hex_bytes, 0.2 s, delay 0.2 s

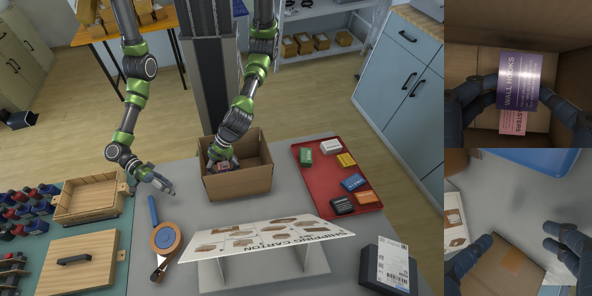R -291 773 407, 61 77 -19, -48 55 68, 60, tips 0 -40 146, 12 38 147, -12 38 146. L -69 740 441, 4 97 -25, -99 0 -15, 43, tips 0 30 145, 12 -30 147, -12 -30 146. Base. Camera 1611, -8 79 61, 99 11 0

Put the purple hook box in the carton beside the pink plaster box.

80080080080080080084F8008008008008008008008008007DF80287F800800800C7D8008148028007F28008007F2806800800800
